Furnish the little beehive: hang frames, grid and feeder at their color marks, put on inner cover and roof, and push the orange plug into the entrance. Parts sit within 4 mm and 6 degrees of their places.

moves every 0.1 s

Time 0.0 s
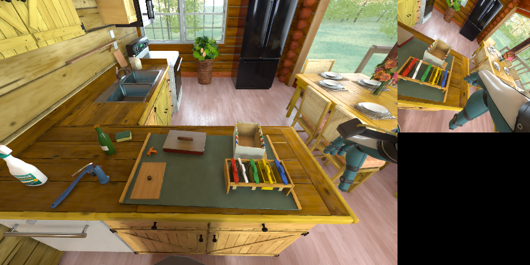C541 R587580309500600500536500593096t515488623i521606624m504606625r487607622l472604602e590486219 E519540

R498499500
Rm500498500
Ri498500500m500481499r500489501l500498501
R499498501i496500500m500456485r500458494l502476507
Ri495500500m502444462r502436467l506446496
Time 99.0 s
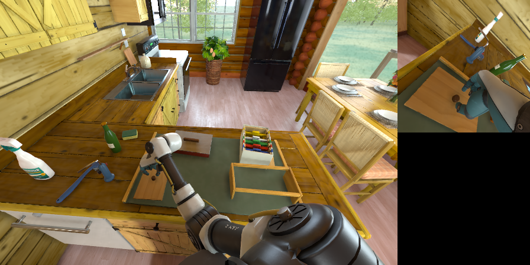C541 R448654358500600500400500509018t515524624i515570625m506543574r490540566l478539560e505625290 E464540

R500505499
R500511499
R500514499499500500500
R500512499t500504500i500496500
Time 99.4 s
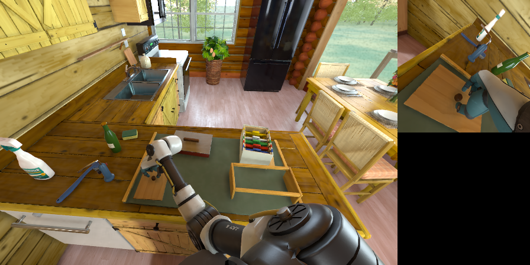C541 R448658358500600499400500509018t515524624i515570625m506543574r490540566l478539560e506625290 E464540

R500508499
R500503498i500496500
Rt500503500i500496500
Rt500503500i500496500
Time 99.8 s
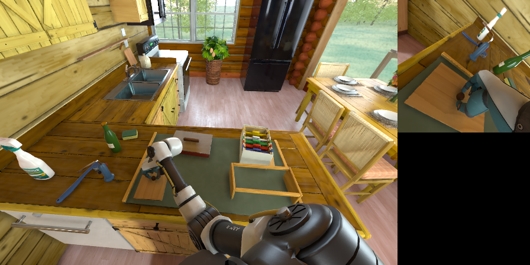C541 R448660358500600499400500509011t515528624i515565625m506543574r490540566l478539560e506626289 E464540

Ri500496500
Rt500503500i501496500
Rt500503500i501495500
Rt500501500i500498500
Rt500505499i500494498m500500498r500500498l501500498
R501495499t501509497i501491496m500500497r500500497
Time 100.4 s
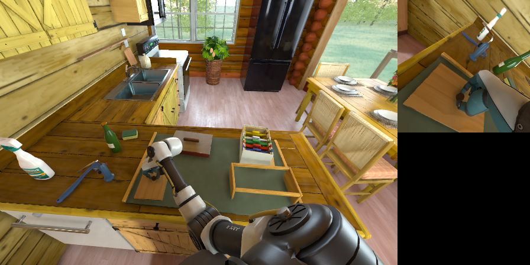C541 R448660358500600499400500509008t515530624i515562626m506543574r490540566l478539560e506626289 E464540

R502489500i501491497m500500497l501501497
R512483503t501511497i502491497m500500497r500500497l501500497
R526479508500501500500i501491498m500500497r500500497
R540480512m500500497r500500497l500500498
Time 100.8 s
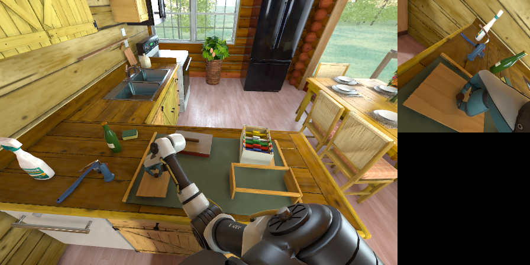C541 R453655359500600500400500509007t515531624i516562625m506544570r490540562l479539556e511626292 E464540

R549481515500502500500m500500497r500500497l500500498
R553483517500502500500
R554483517500502500500i502490497m500500497r500501497l500501498
R553484517500502500500
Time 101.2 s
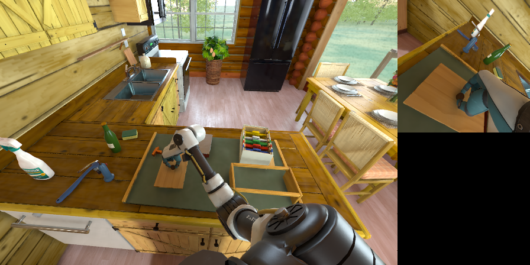C542 R474648366500600500401500512006t516531624i515562626m506544567r490540559l479540554e532625299 E464540

R553484517500502500500m500500497r500501498l500501498
R553484517500502500500
R553483517500502500500m500501498r499501498l500501498
R554483517
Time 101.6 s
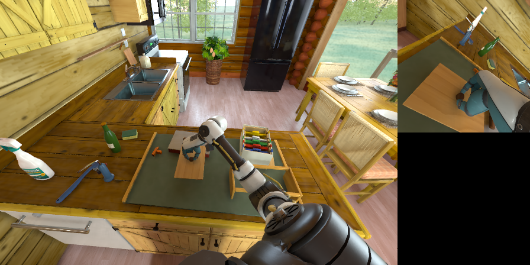C542 R496642373500600500401500515007t516531624i516562626m506544564r490541557l478541552e558616306 E464540

R554484517500502500500
R553484517500502500500
R553483518500502500500
R553483518500502500500
